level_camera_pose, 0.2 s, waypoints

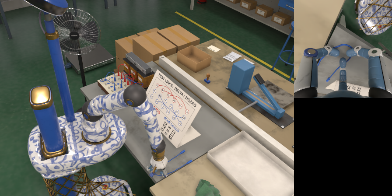R 80 1352 956, 7 99 11, -59 -5 81, 19, tips 0 -18 132, 15 9 132, -15 8 132. Base. Camera 1359, 1 65 76, 100 -1 0
R520838489507599511441495581019t500500500i500500500m500500500 B500500500

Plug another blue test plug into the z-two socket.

R521832489506599511446494584025t500496501i504502501m495503500
